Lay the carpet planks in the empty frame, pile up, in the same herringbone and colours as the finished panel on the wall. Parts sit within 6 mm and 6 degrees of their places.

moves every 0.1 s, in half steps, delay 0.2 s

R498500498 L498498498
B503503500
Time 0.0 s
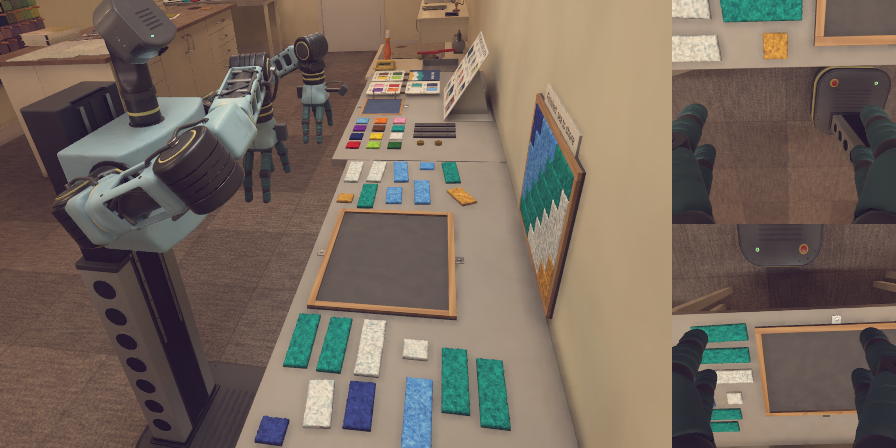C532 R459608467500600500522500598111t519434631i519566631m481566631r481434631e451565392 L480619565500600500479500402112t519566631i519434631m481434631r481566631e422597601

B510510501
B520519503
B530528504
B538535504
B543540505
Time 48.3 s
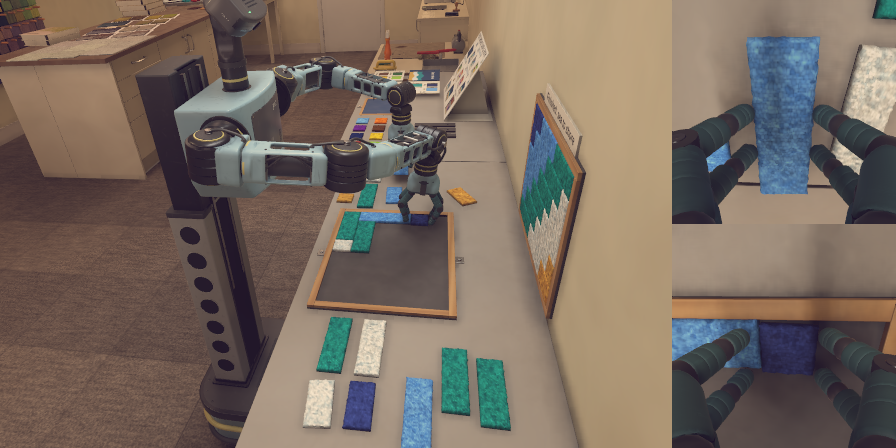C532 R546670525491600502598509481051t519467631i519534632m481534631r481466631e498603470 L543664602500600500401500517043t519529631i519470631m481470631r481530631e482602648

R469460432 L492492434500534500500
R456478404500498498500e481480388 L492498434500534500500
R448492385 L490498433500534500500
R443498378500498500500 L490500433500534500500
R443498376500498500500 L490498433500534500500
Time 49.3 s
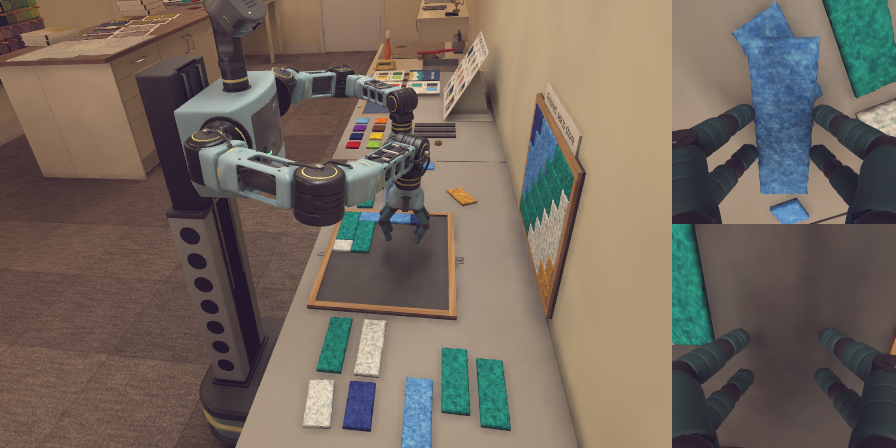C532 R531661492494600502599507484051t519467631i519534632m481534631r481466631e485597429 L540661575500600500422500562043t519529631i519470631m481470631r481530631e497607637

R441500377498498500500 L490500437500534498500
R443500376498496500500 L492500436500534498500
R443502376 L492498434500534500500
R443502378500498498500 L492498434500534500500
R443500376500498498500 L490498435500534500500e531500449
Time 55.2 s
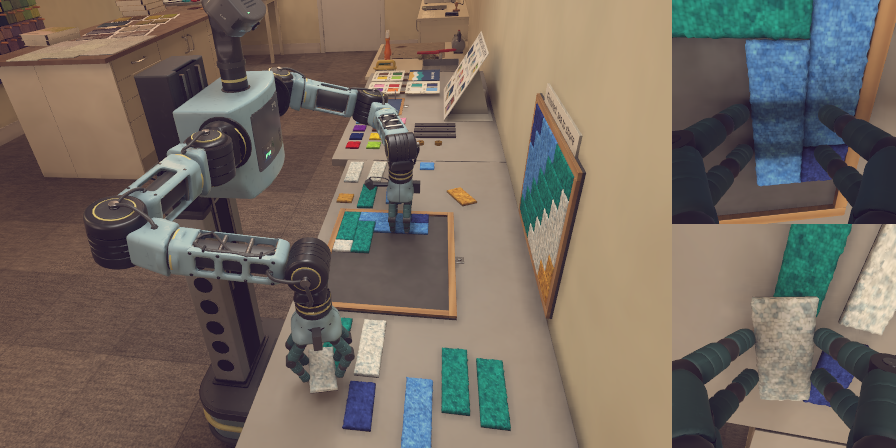C532 R484662395500600499599500513043t519471631i519530631m481530631r481471631e409595405 L533667518502599511518489598051t519533631i519466631m481466631r481534631e518613588

R518498631502450502500e537502489 L474478560496444501500
R518500631502450502500 L471492573496436501500
R518500633502452500500 L469498577496434499500
R518498633502452500500 L469500577496432499500
R516500631502452500500 L467500577496432499500
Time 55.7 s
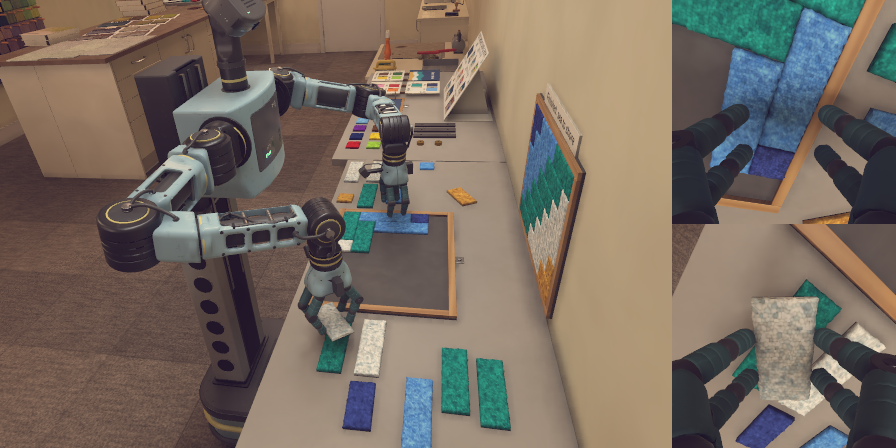C532 R488661424500600499587501549043t519471631i519530631m481530631r481471631e414595404 L528661529499600508481492598051t519533631i519466631m481466631r481534631e517612598

R516500631502450500500 L467500575496432499500e468500581
R518500631502450500500 L467500575496434499500
R518498631502450500500 L467500577498434498500
R518500631502452500500e630502523 L467500577498434498500
R518500631502452500500e635500536 L467498577498434498500
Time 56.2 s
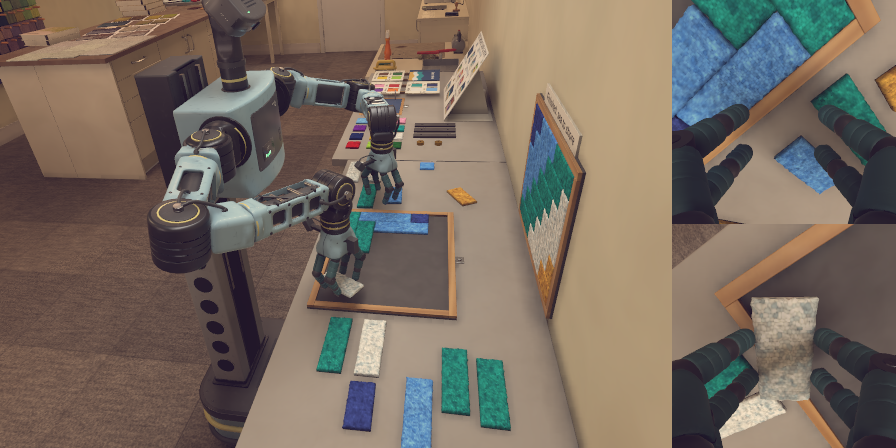C532 R493661453500600499562500578043t519471631i519530631m481530631r481471631e434596402 L521661545498600503434496575051t519533631i519466631m481466631r481534631e510613617

R518504629500452500500e637498550 L467496575498434498500
R516510619500452500500 L470494569498436498500
R512520599502456500500 L474494558499442496500
R509522570502466500500 L483496540500456498500
R503516536 L490498520502474500500
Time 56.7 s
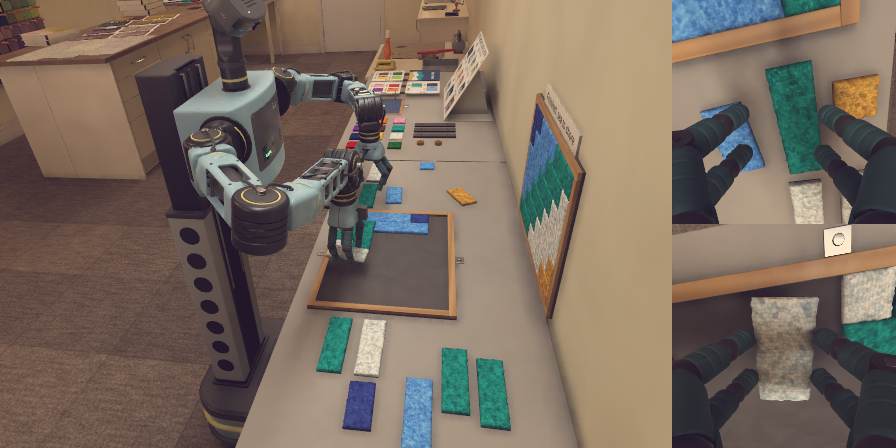C532 R497662478500600499533501594043t519471631i519530631m481530631r481471631e463597411 L515660560499600500407499538051t519533631i519466631m481466631r481534631e498611635

hold
hold
R500500498502500500500
hold
hold
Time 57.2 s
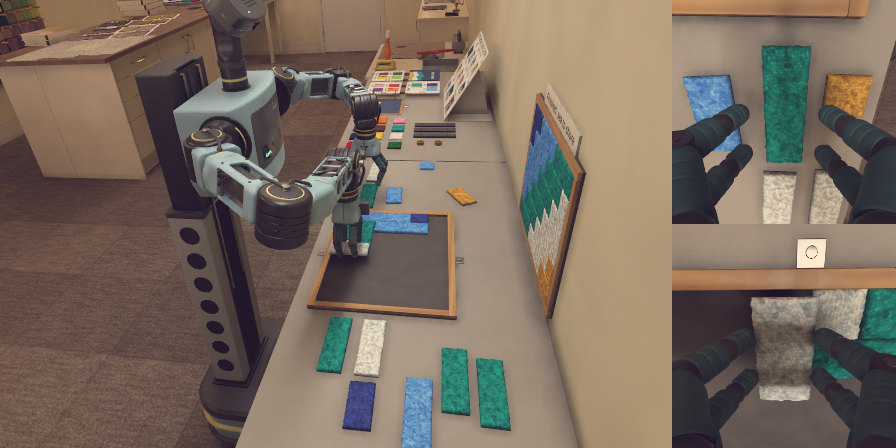C532 R498665487500600500519500598043t519471631i519530631m481530631r481471631e472599417 L513660566500600500402500518051t519533631i519466631m481466631r481534631e493609639

R498498500
hold
hold
R498500498 L497500496
R497500496
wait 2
L498498500
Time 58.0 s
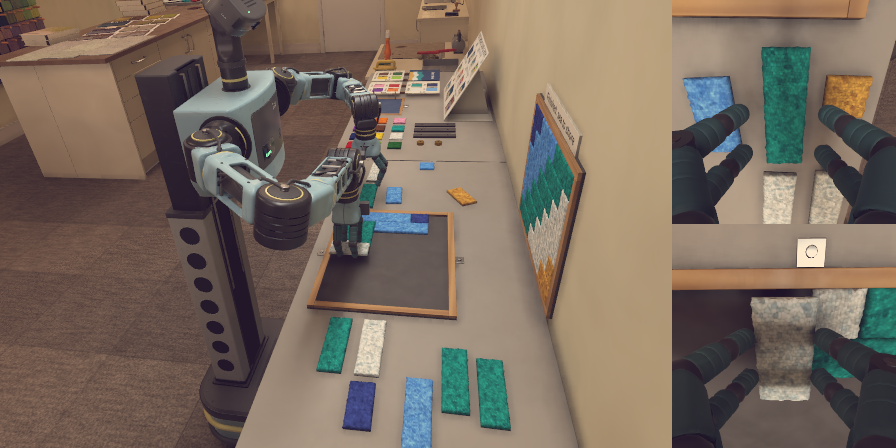C532 R498665487500600500519500598043t519471631i519530631m481530631r481471631e471599416 L513660565500600500402499518051t519533631i519466631m481466631r481534631e494609639

hold
R498500500 L498502500
R497508496510500498500 L499518504
R499518494518500497500 L500536510
R497524492518500497500 L500548512
R497524494514500497500 L500550510500502498500
R498518498 L499542506
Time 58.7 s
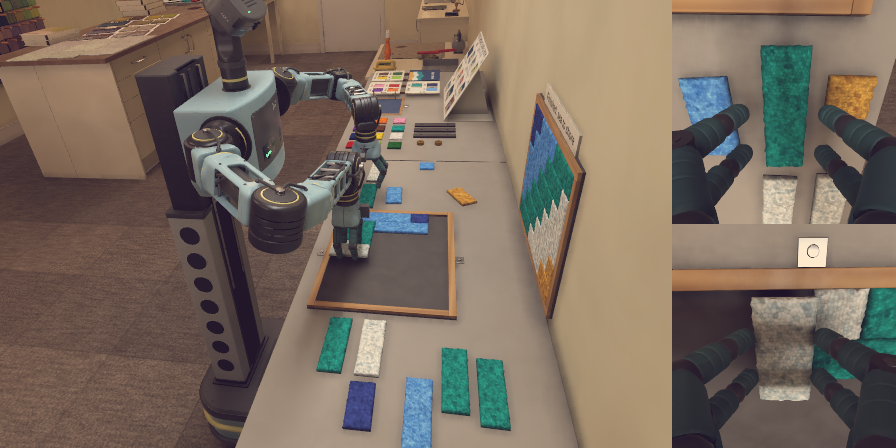C532 R498666487501600505519495598043t519471631i519530631m481530631r481471631e468600414 L513663566499600500402499518051t519533631i519466631m481466631r481534631e493610639

R498510500 L499532504
R494504501 L498520500
R492502501 L498512500
R492500501
hold
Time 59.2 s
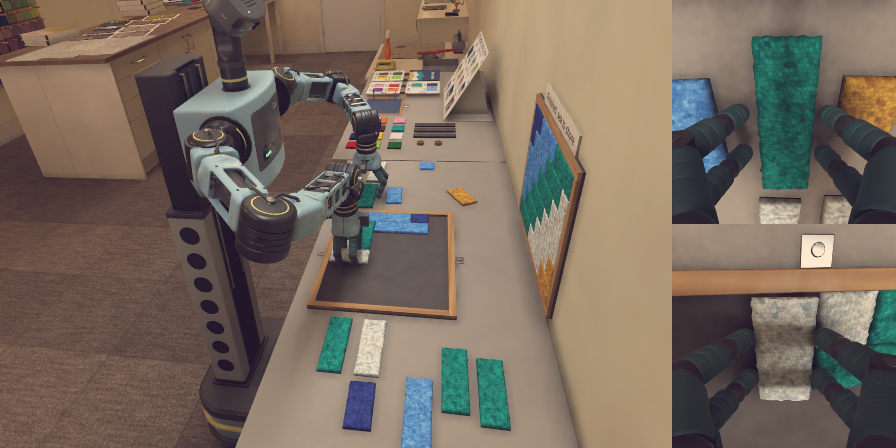C532 R498670486502599511519489598043t519471631i519530631m481530631r481471631e465601412 L514672567500600500402500519051t519533631i519466631m481466631r481534631e491612640

hold
Rt500503500i500494499m500495500r500505499 Lt500495500i500505500m500505500r500495500
Rt500501500i500498500m500498500r500502500
Rt500499500i500501500m500501500r500499500 Li500505500m500505500r500495500
Rt500497500i500503500m500503500r500497500
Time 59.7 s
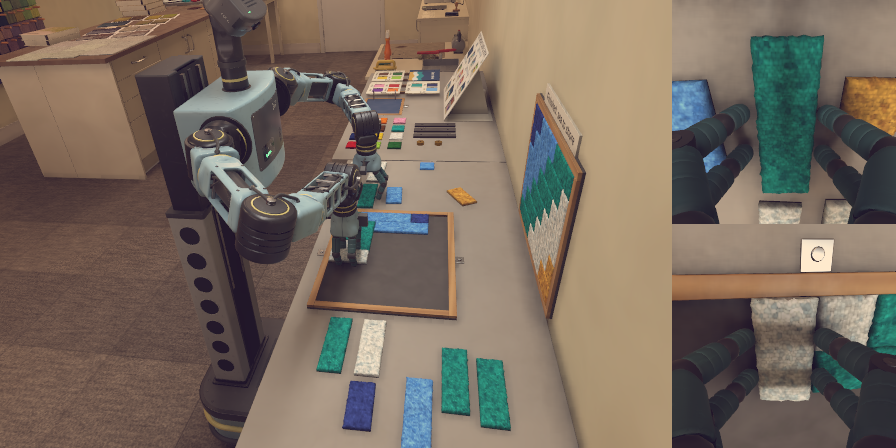C532 R497670486502599511518489598043t519471631i519530631m481530631r481471631e465602412 L514673567500600500402500519048t519532631i519467631m481467631r481532631e491612640

Rt500497500i500504500m500503500r500496500 Lt500496500i500507499m500506499r500494499
Rt500497500i500503500r500497500
hold
Lt500497499
Rr500499500 L498496500
R501500508 L498480500
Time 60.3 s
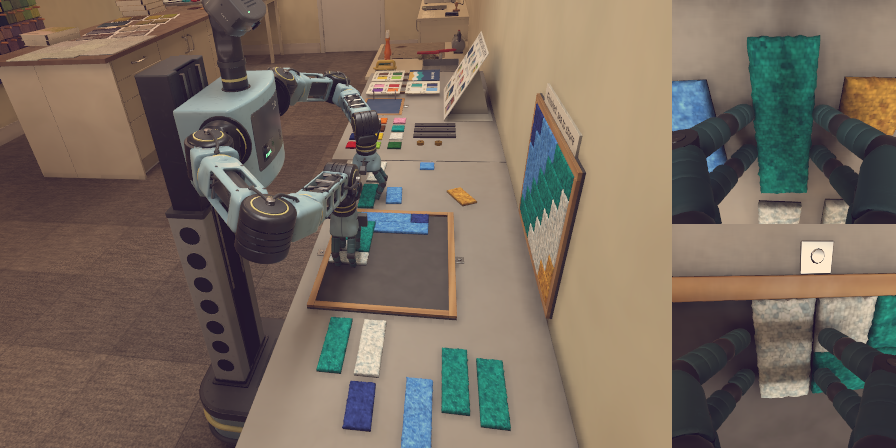C532 R497670486502599511519489598051t519467631i519534631m481533631r481467631e465602412 L513673567500600500402500519043t519529631i519470631m481470631r481530631e491612640

R503500516 L498462498
L499452486
R499494504 L501452471
R498478498 L501458451
R497462494500502498500 L502466436
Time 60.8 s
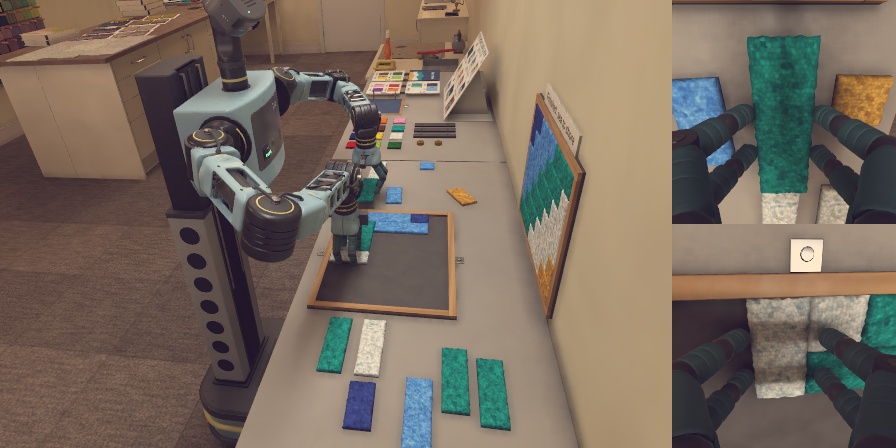C532 R497670488502599511519489598051t519466631i519534631m481533631r481466631e467602413 L514666566500600500402500519043t519529631i519470631m481470631r481530631e492611640

R499452474500514498500 L503480430e556514439
R498456447498528500500 L503490428
R500470413498540502500 L501496429
R500486388496548503500 L501498427
R501496374496550503500 L501500427
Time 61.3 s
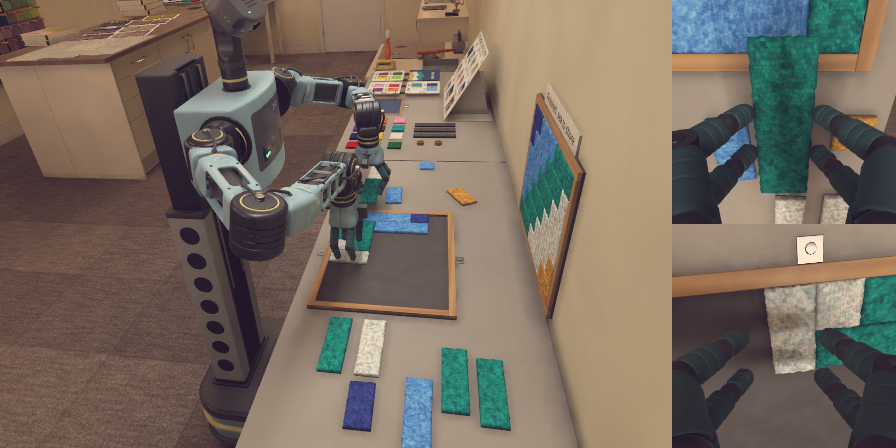C532 R498662482503599510529490595051t519466631i519534631m481533631r481466631e462599410 L515661552500600501402500519043t519529631i519470631m481470631r481530631e503614628

R500498370496552501500 L503500428
R500500370496552501500 L503500430
R500500370494552503500 L503498430
R500500370494552503500 L501498429
R502500369494552503500 L501498431
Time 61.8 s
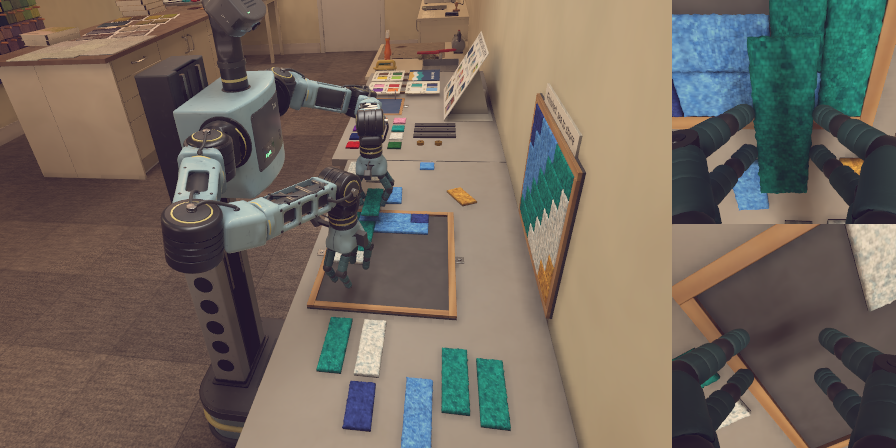C532 R498661454505600507563491577051t519466631i519534631m481533631r481466631e438597403 L515661536500600501402500519043t519529631i519470631m481470631r481530631e511617612

R502500369496552503500 L501500431
R502500369496552503500 L503498430
R503498371496552503500 L503498430
R503498371497552505500 L503498430
R501498372497552505500 L501500431e504492434
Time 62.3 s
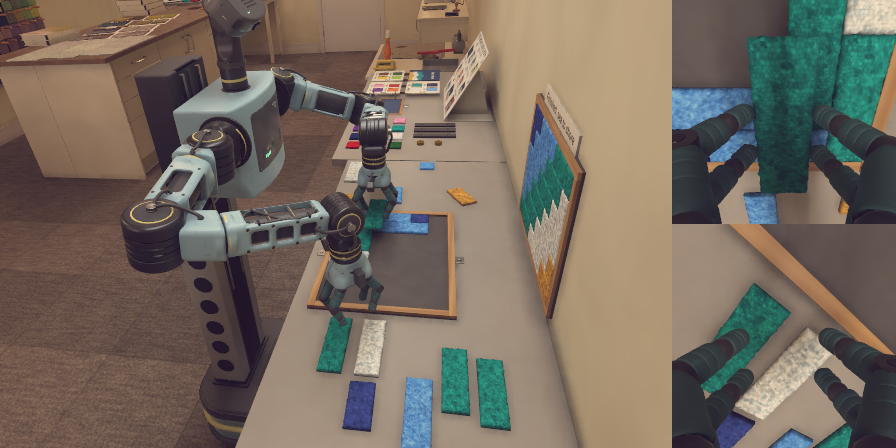C532 R499661424504600503589495546051t519466631i519534631m481533631r481466631e424595402 L516661519500600501402500519043t519529631i519470631m481470631r481530631e515619596

R502498369497552505500 L501500431e502490433
R502496369496552503500 L501502431e498490433
R503494373496550503500 L502506433498498500500
R502494392496548503500 L502514443
R501494416496542503500 L502520455
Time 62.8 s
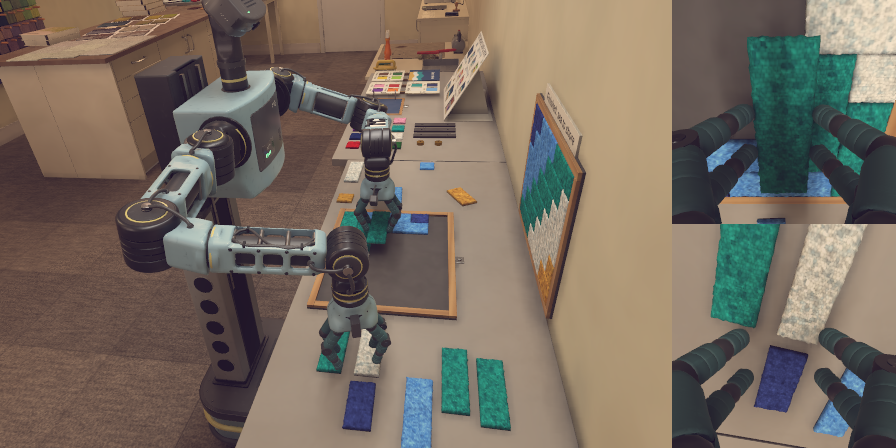C532 R499661395502600501600498507051t519466631i519534631m481533631r481466631e422595402 L517661503500600501402500519043t519529631i519470631m481470631r481530631e516617580

R501496453498528502500 L502518475
R501496482
hold
hold
hold
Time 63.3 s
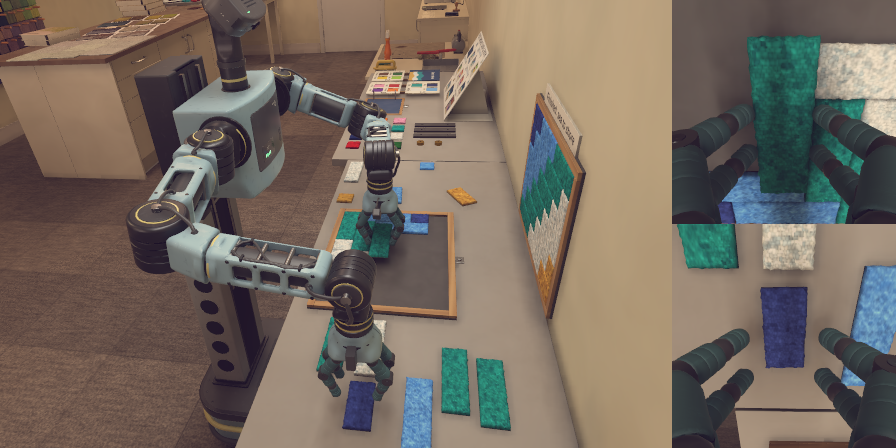C532 R499660380500600501599500484051t519466631i519534631m481533631r481466631e426595402 L518665495500600501402499518043t519529631i519470631m481470631r481530631e514617571

hold
hold
hold
R501498504 L499498504
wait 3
R498516502 L498510502501500508500
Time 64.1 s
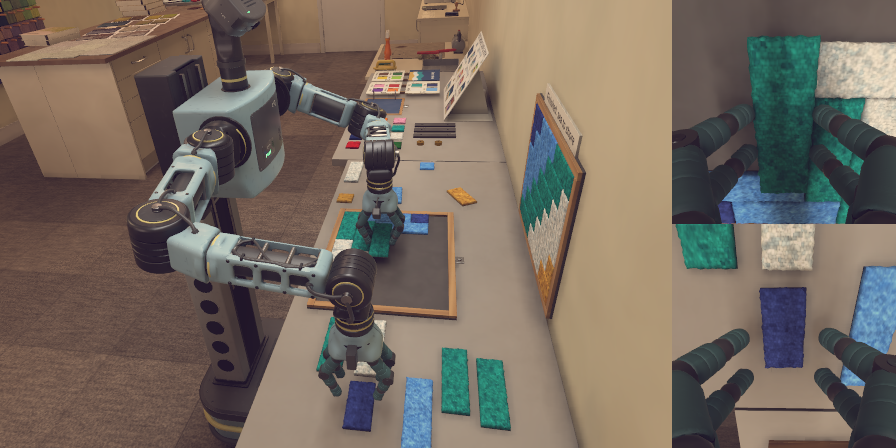C532 R500660381500600500599500484051t519466631i519534631m481533631r481466631e427595402 L518665495500600500402500518043t519529631i519470631m481470631r481530631e514618572

R498534502 L500520502503500518500
R498548502 L500526502503500518500
R498550502 L502524502503500514500
R497542505 L500516502
R497532505 L499510504
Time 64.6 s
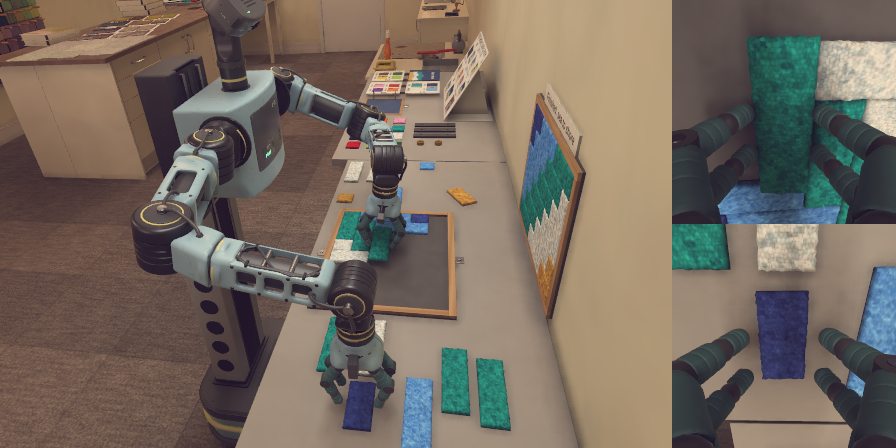C532 R500667381500600501599500484051t519466631i519534631m481533631r481466631e428596402 L518668496491600502402491518043t519529631i519470631m481470631r481530631e513619571

R498520502 L497502507
R498510502 L499500508
R498504502
R498500502
hold
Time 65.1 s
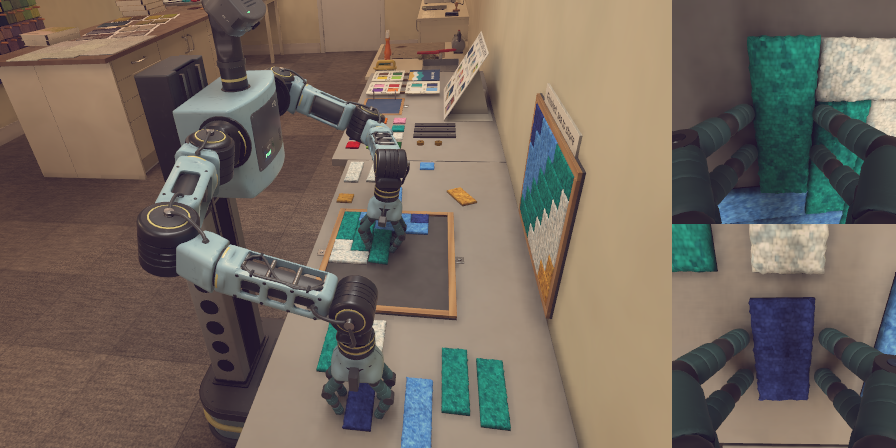C532 R500673381500600500599500484051t519466631i519534631m481533631r481466631e429597402 L518670496489599502402489518043t519529631i519470631m481470631r481530631e513620571

L499500504
hold
Rt500505500i500495500m500495500r500505500 Lt500498500i500504499m500504499r500496499
Lt500499500i500501500m500501500r500499500
Rt500505500i500495500 Lt500501500i500499500m500499500r500501500
Ri500496499m500496499r500504499 L501498504t500503500i500496500m500497500r500503500
Rt500504499i500493499m500493499r500506499 Lt500503500m500497500r500503500
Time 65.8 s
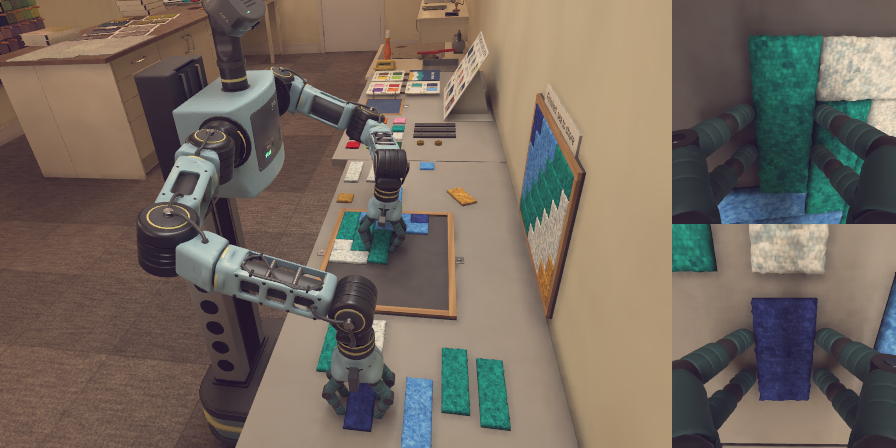C532 R500673381500600500599500484045t519470631i519531631m481532631r481469631e429597402 L518670496489599502402489518044t519530631i519470631m481470631r481530631e513620571

Lm500497500
Lr500502500
Lt500501500
R498496502 L496500503
R498480502 L491500504
R499460506 L486498503
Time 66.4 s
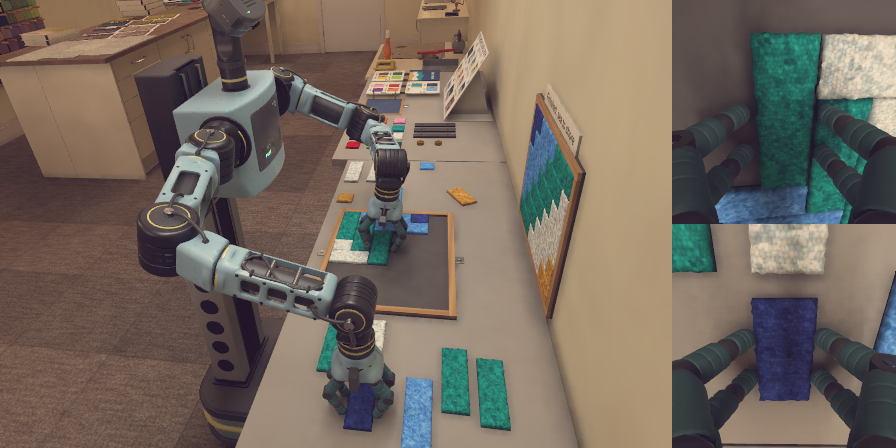C532 R500673381500600500599500484043t519471631i519530631m481530631r481470631e429597402 L518670497489599502402489518051t519533631i519466631m481466631r481533631e513620571

R509448525
R519448549 L496494503
R531458578 L500480502
R541466600500502500500 L501462506
R545480614 L500452522
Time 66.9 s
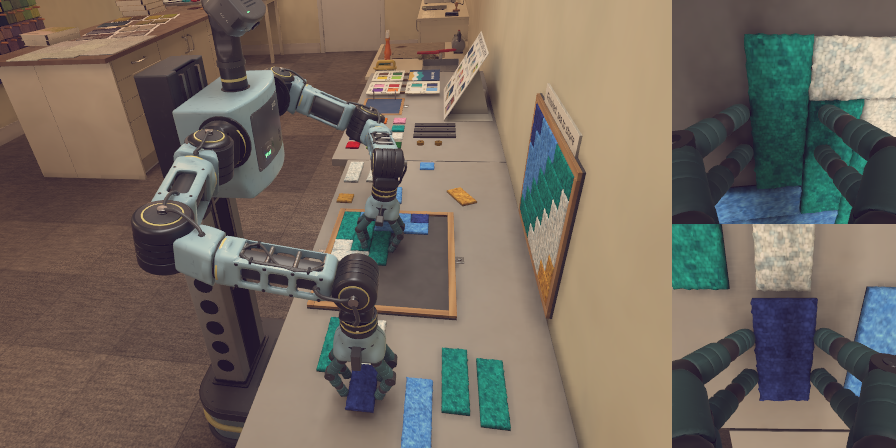C532 R502664386500600500599500484043t519471631i519530631m481530631r481470631e428596402 L517670497489599503402489518051t519533631i519466631m481466631r481534631e513620571

R548490619 L500454547498502498500
R548496619 L502470575
R548498619e564504506 L503486595499502496500e510496590
R548498619 L504496607e511480604
R548498619 L504498611502502498500e504478609
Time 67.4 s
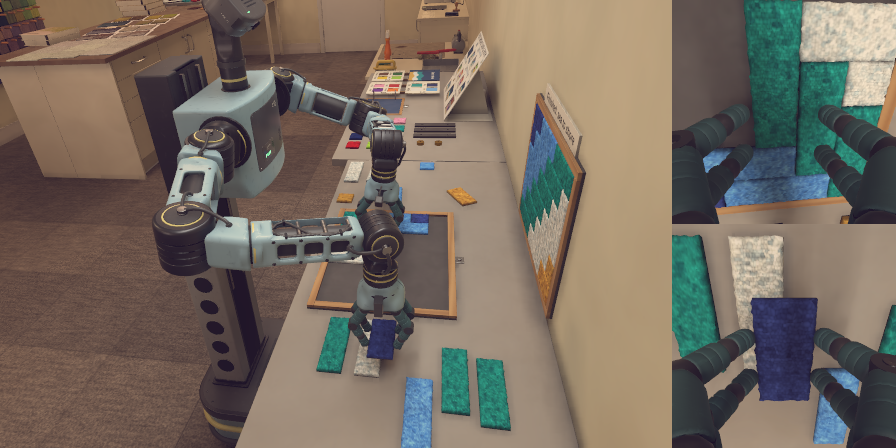C532 R512661408500600500599500483043t519471631i519530631m481530631r481470631e436597402 L517661503490600501402490519051t519533631i519466631m481466631r481534631e515618578

R546498618 L505500613e493484607
R546498618 L505500613502502498500e483490607
R546498618 L502500611
R548498617 L502500611500500498500
R548498617500502500500 L504500611500500498500
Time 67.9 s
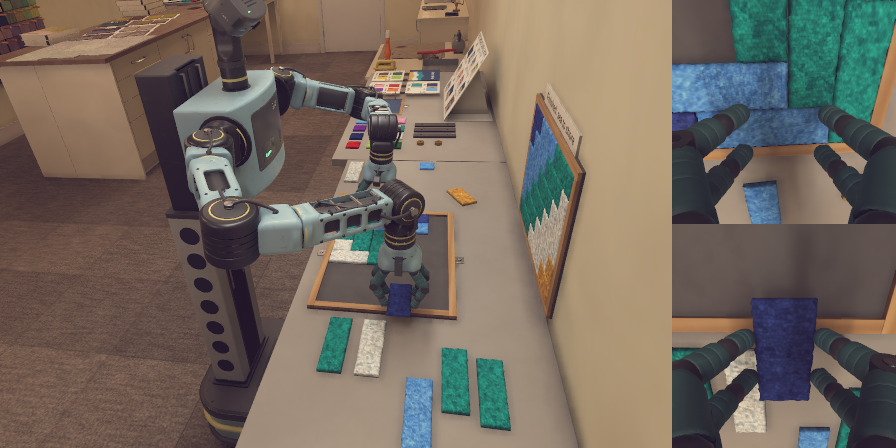C532 R524661437500600500599500483043t519471631i519530631m481530631r481470631e452598406 L519661530493600501402493520051t519533631i519466631m481466631r481534631e515615602

R548498617 L504500611
R547498620e587506563 L504500611502502498500
R546498618e584502570 L504500611
R546498618e579504577 L504500611502502498500
R548498615e572504580 L502502611502502498500
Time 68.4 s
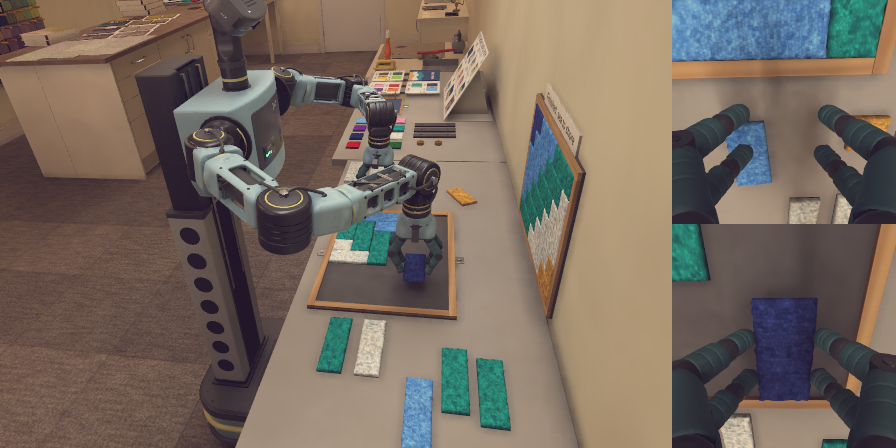C532 R535661463499600500598501482043t519471631i519530631m481530631r481470631e472601417 L520661554495600500402495521051t519533631i519466631m481466631r481534631e505612626

R548498617502500498500e570506591 L504500609
R548498615e565502598 L504500609500502498500
R548498615 L504498609
R548500615 L504496607501502496500
R548502615 L504494607
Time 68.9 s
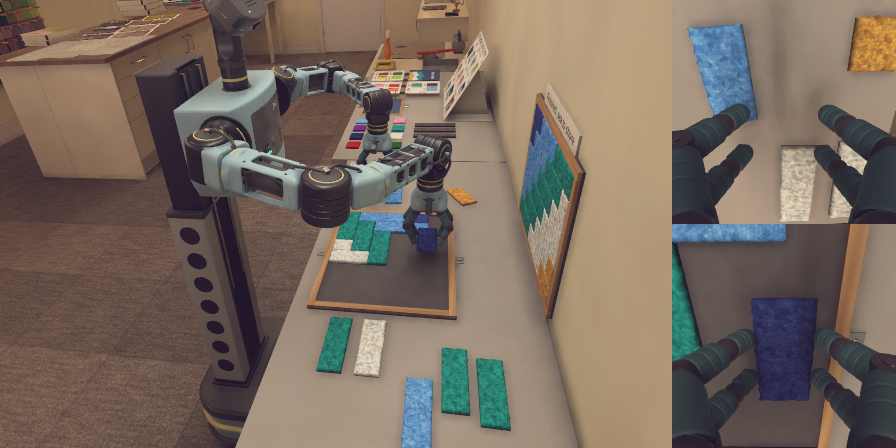C532 R546661490499600500598501482043t519471631i519530631m481530631r481470631e489601436 L522661579497600500403497522051t519533631i519466631m481466631r481534631e488604644

R547506611 L503494605
R540514596 L501494591500500498500
R530522574 L501494571
R518518541 L499496541
R507510515
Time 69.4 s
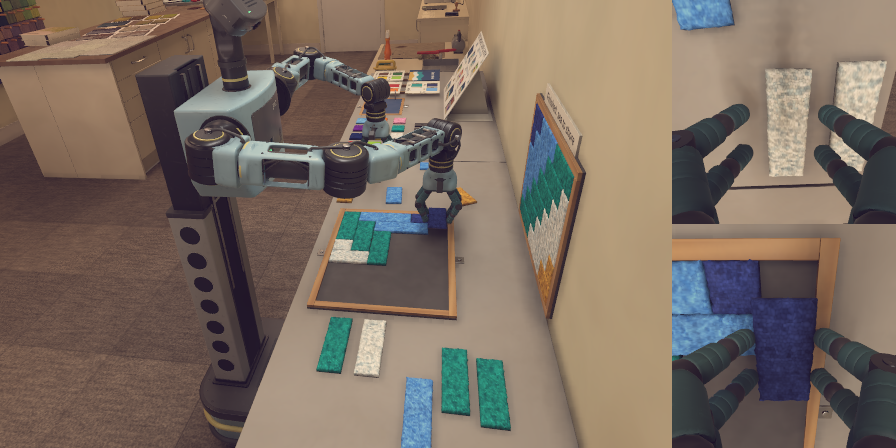C532 R556662513499600500598501482043t519471631i519530631m481530631r481470631e498602463 L523661600499600500403499523051t519533631i519466631m481466631r481534631e469594653

R502502500
R499500496500502498500
hold
hold
hold
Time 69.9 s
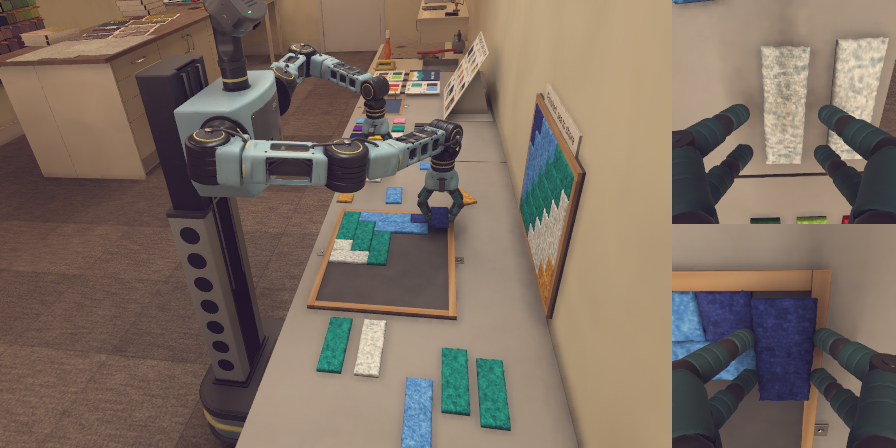C532 R558665518499600500598500482043t519471631i519530631m481530631r481470631e498604471 L523660606499600500403500523051t519533631i519466631m481466631r481534631e465592654

hold
R497498494 L497498496
L499498494
R497498494
hold
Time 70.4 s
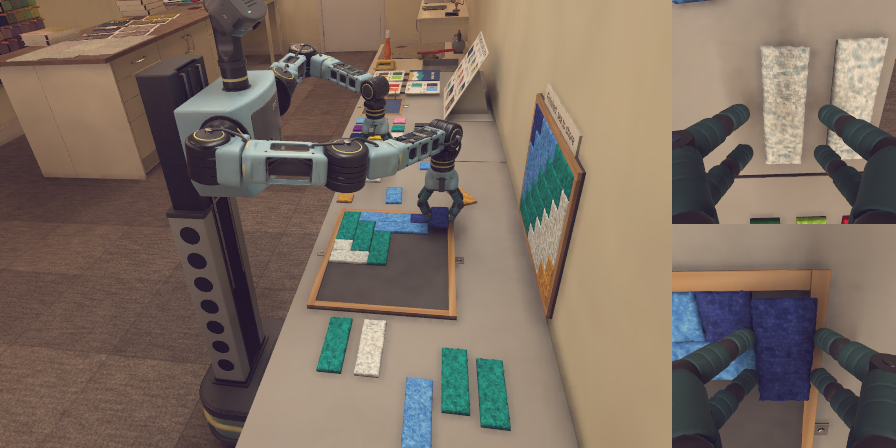C532 R559665518500600500598500481043t519471631i519530631m481530631r481470631e498603471 L523660606499600500403499523051t519533631i519466631m481466631r481534631e465592654

L498498498
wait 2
R496506499498500502500 L499516504
R494514501495500507500 L499536508
R494520501 L500550510
R496520501497500505500 L500550510500502498500
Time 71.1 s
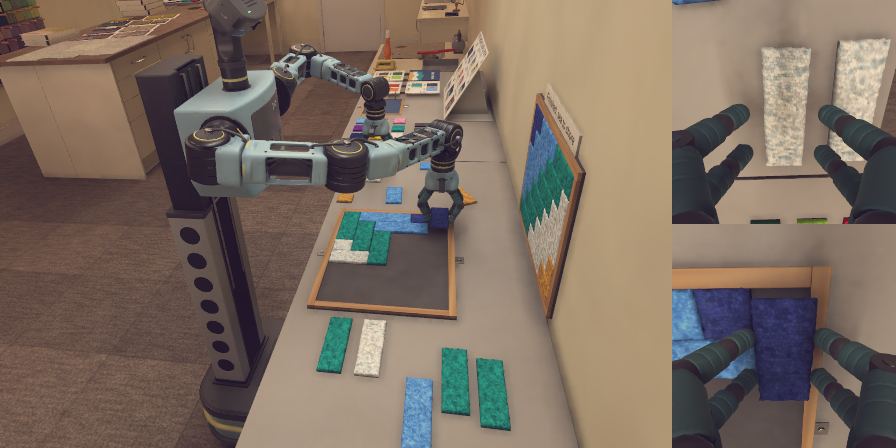C532 R558665518499600499598501481043t519471631i519530631m481530631r481470631e498604471 L523662606500600500403500523051t519533631i519466631m481466631r481534631e465592654

R496516499 L499542506
R496510499 L498532502
L498520498
R498500500 L498510498
L498504498
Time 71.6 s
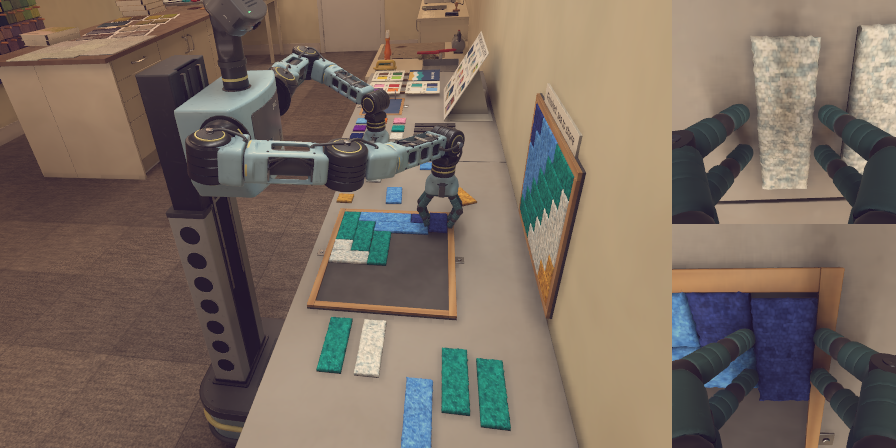C532 R558669518496600497598504481043t519471631i519530631m481530631r481470631e498605476 L523672607500600500403500524051t519533631i519466631m481466631r481534631e467594654

hold
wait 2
Rt500502500i500497500m500497500r500503500 Lt500495500i500505500m500505500r500495500
Rt500501500i500499500m500501500r500501500
Rt500498500i500502500m500502500r500498500 Li500505500m500505500r500495500
Rt500496500i500504500m500504500r500496500 Li500504499m500504499r500496499
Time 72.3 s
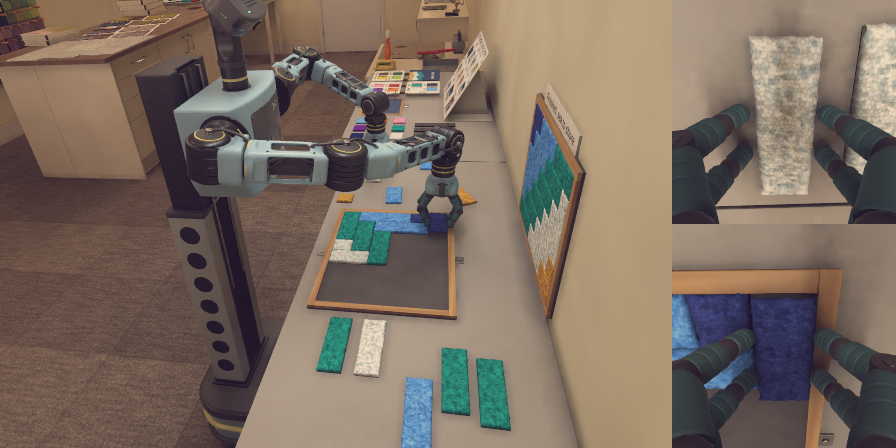C532 R558669518496600497598503481043t519471631i519530631m481530631r481470631e498605476 L523673607500600500403500524051t519533631i519466631m481466631r481534631e467594654

Rt500497500m500503500r500497500 Lt500496500i500507499m500507499r500493499
Lt500496499m500506499
Ri500503500 Lr500494499
hold
R498488498i500503500 L498488498
R498470498 L498470498
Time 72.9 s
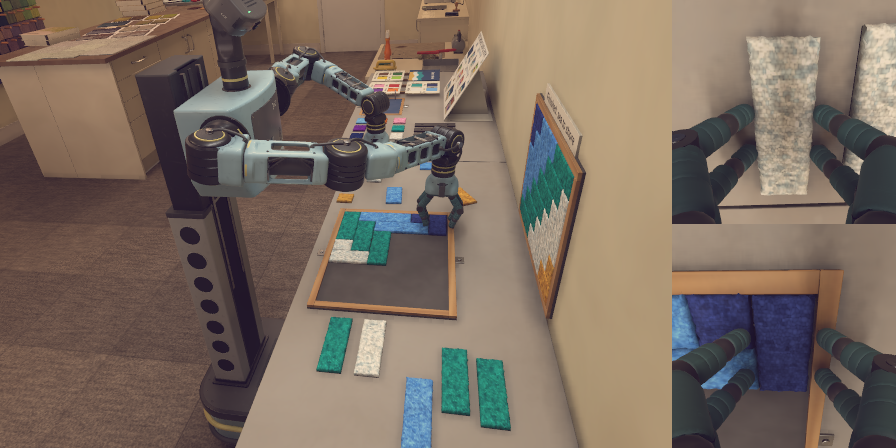C532 R558669518496600497598503481049t519467631i519533631m481534631r481467631e498605476 L523673607500600500403500524043t519529631i519470631m481470631r481530631e467594654

R493456485i500501500e504474475 L495454487500506500500
R484454460t500499500r500499500 L492448467500518500500
R476466427i500499500 L484452438502530500500
R469482396 L481462410502540500500
R463492377502500500500 L478474390500544500500
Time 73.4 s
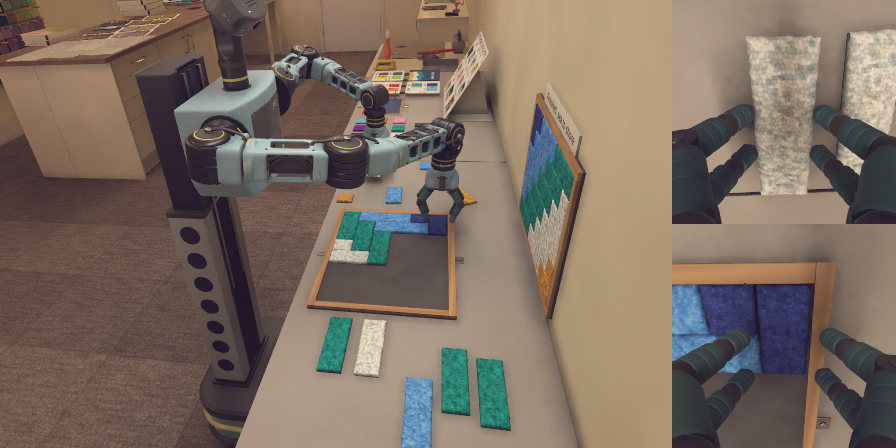C532 R558664517496600497598503481051t519467631i519535631m481534631r481467631e498602471 L523668606500600499403500526043t519529631i519470631m481470631r481530631e466593654

R459498367 L477486384500546500500
R459500367e453496379 L475494385500546500500
R459500367500500500500 L473498385500546500500
R459500367 L475498385498546500500e592546436
R459500367 L474498383498546500500
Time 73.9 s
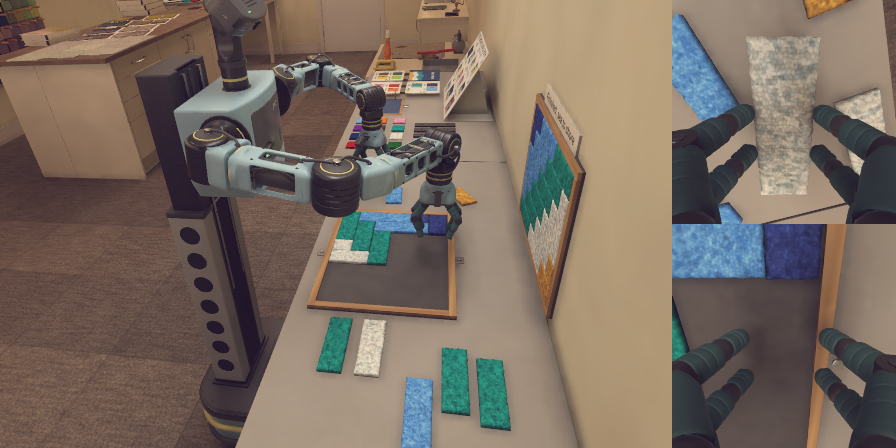C532 R550661491498600498598502481051t519466631i519534631m481534631r481466631e492602443 L518661583500600500418500558043t519529631i519470631m481470631r481530631e480601649

R459500367500500500500 L474498383500546500500
R459500367 L475498385500546500500
R459500367e428490432 L475500385500546500500
R459500367500500500500 L475500385498546500500
R460498369 L475498385498546500500
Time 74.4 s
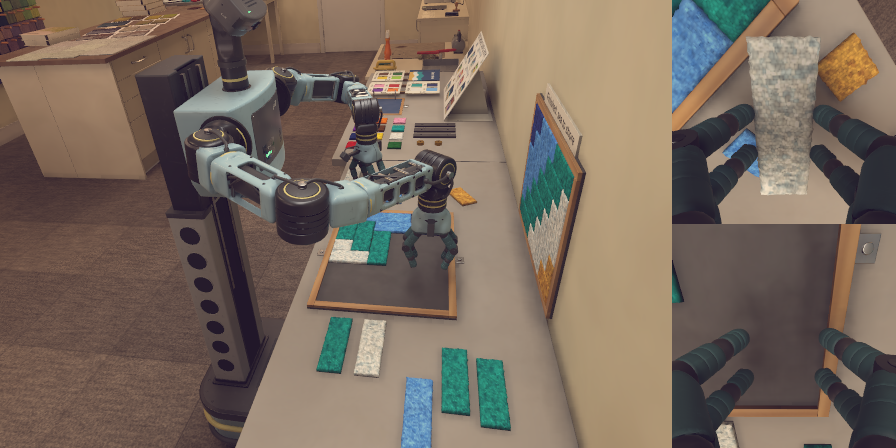C532 R543661464499600498598501481051t519466631i519534631m481534631r481466631e477601422 L514661559500600501441500581043t519529631i519470631m481470631r481530631e501612631

R460498371502500500500 L475498385498546500500
R460498371 L473498387498546500500
R460498371 L475498387498546500500
R460496371 L475500387498546500500
R460494373e450490481 L475504387498546498500
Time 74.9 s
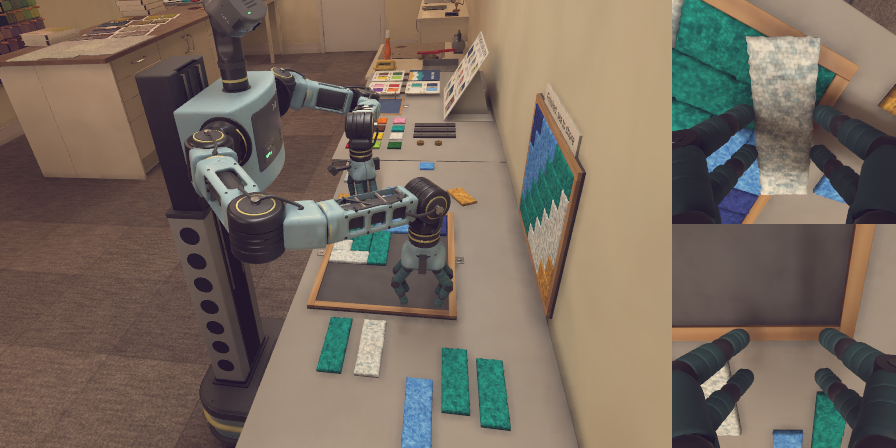C532 R533661432499600500598501482051t519466631i519534631m481534631r481466631e460599409 L508661530500600501477499597043t519529631i519470631m481470631r481530631e514617605

R464494385500502498500e459490485 L477512396498544498500
R470494404e468490490 L480520414498540498500
R478496435 L487522441498530500500
R488496468
L499504492496506501500
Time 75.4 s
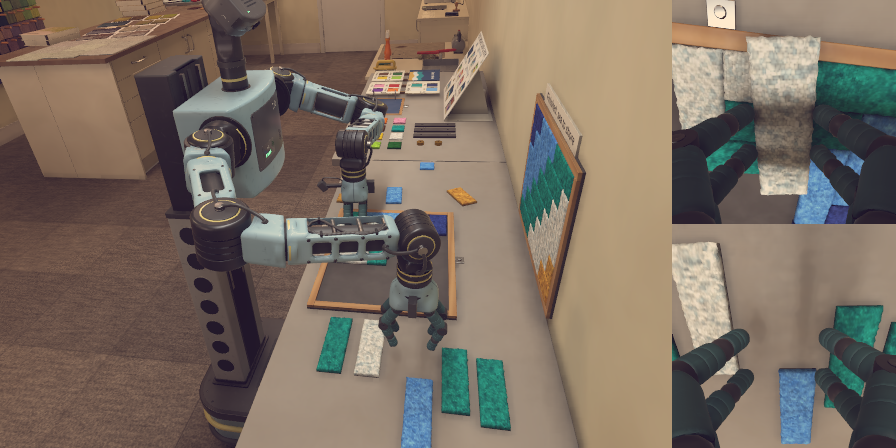C532 R525661404500600501598500481051t519466631i519534631m481534631r481466631e449598405 L503663506500600501511499599043t519529631i519470631m481470631r481530631e516617580

hold
hold
R498498502 L498500502
hold
hold
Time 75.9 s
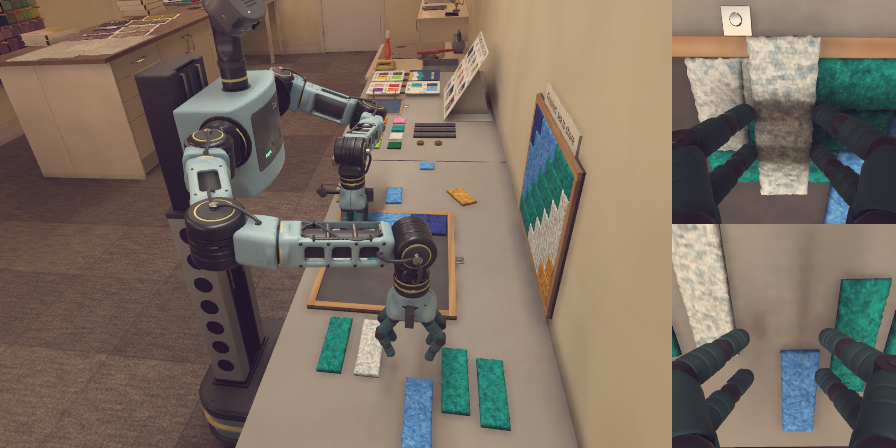C532 R524660400500600500598500481051t519466631i519534631m481534631r481466631e447597404 L502665502500600500519500598043t519529631i519470631m481470631r481530631e515618577

R499498506 L499500506
hold
L499500506
hold
hold
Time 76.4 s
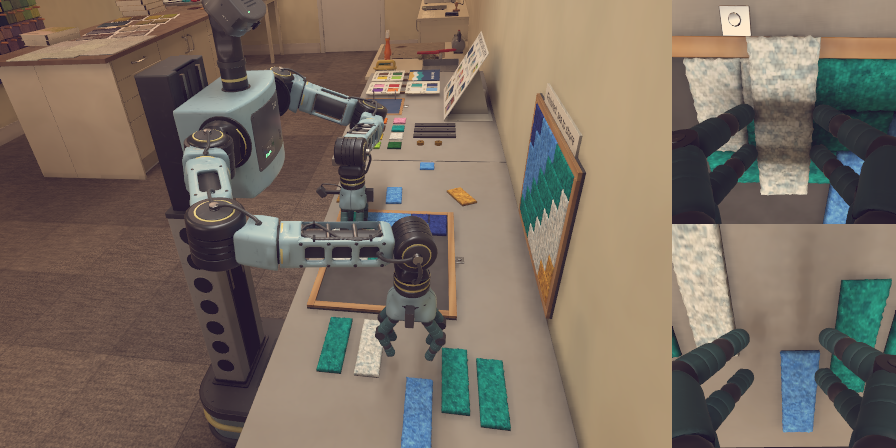C532 R524660400500600500598500481051t519466631i519534631m481534631r481466631e448597404 L502665502500600500519500598043t519529631i519470631m481470631r481530631e515618578

hold
B500498500
B502488500
B504474500
B506461500
R498504490 B507454500
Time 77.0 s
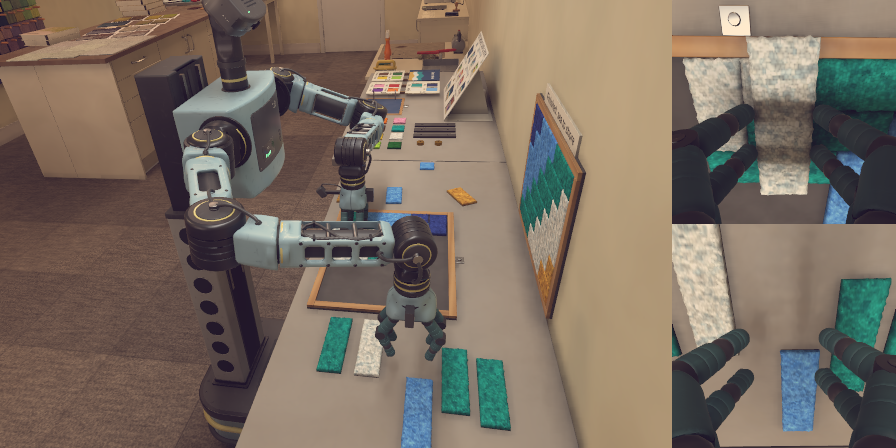C532 R524660399500600500598500481051t519466631i519534631m481534631r481466631e447597403 L502665502500600499518501598043t519529631i519470631m481470631r481530631e515618576

B508452501
B507457501
B505468500
B503482500
hold
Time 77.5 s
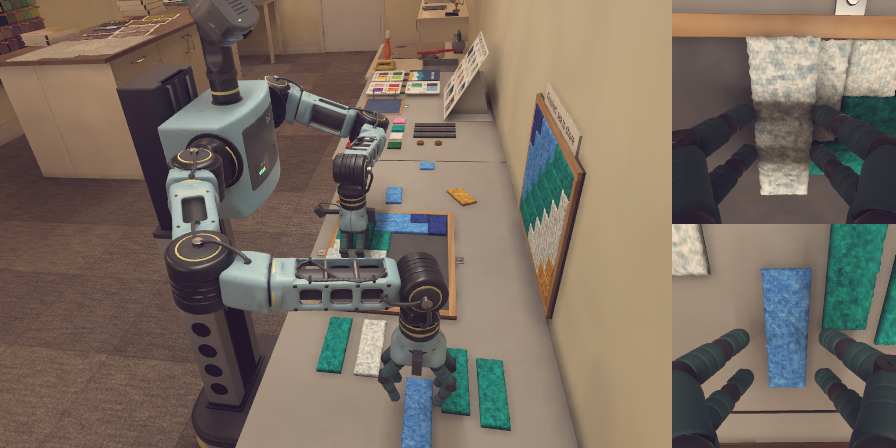C532 R523661375500600501598500481051t519466631i519534631m481534631r481466631e447597380 L501665477500600500518500598043t519529631i519470631m481470631r481530631e515618553

hold
hold
hold
hold
hold
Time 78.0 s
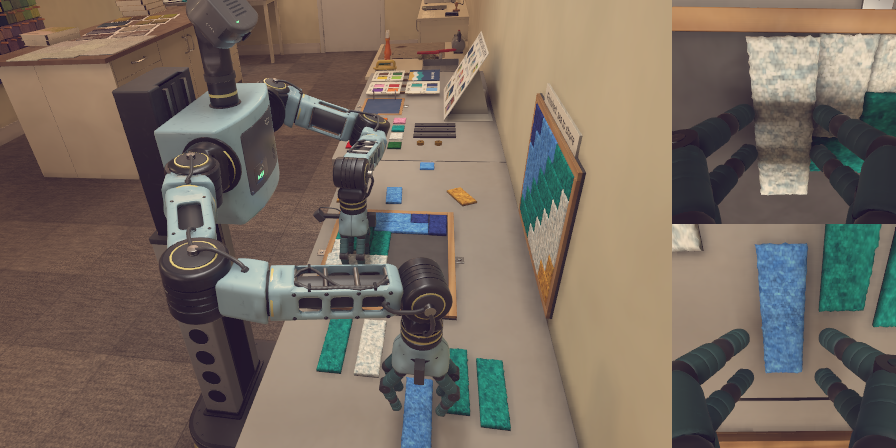C532 R524660372500600500598500481051t519466631i519534631m481534631r481466631e447597375 L502665474500600499518501598043t519529631i519470631m481470631r481530631e515618549

R499498504
hold
hold
hold
hold
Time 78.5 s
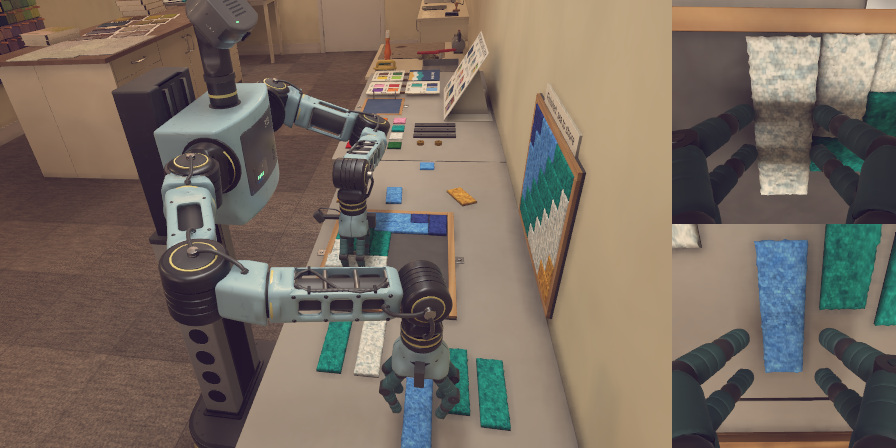C532 R523660371500600500598500481051t519466631i519534631m481534631r481466631e447597375 L501665474500600500518500598043t519529631i519470631m481470631r481530631e515618549

R498516498 L499508504510500498500
R495534495 L499518506518500497500
R495550493 L499524504519500494500
R497550494 L498524500513500496500
R498542498 L496516503
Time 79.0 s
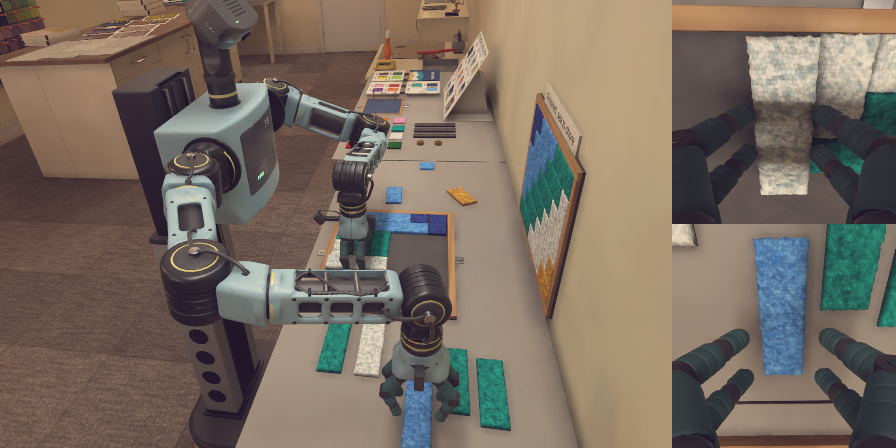C532 R523662371500600500598500481051t519466631i519534631m481534631r481466631e447598375 L502666474500600503518497598043t519529631i519470631m481470631r481530631e514618547

R498530500 L496510503
R498518502 L494504503
R498510502 L492502503
hold
hold
